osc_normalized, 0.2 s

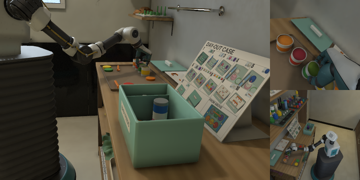R 681 -246 837, 2 7 -100, 97 -26 0, 28, tips 15 16 124, 15 75 125, 6 43 69, -10 40 61, -21 40 56. Base. Camera -365 -1230 1186, 67 66 -34, 72 -70 4

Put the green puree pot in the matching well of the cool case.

[0.000, 0.000, 0.000, 0.000, 0.000, 0.000, 0.72, 0.000, 0.000, 0.000, 0.000, 0.000, 0.000, 0.000, 0.000, -0.017, 0.000, -0.002, -0.011, -0.003, 0.000, -0.010, 0.000, 0.000, 0.000]
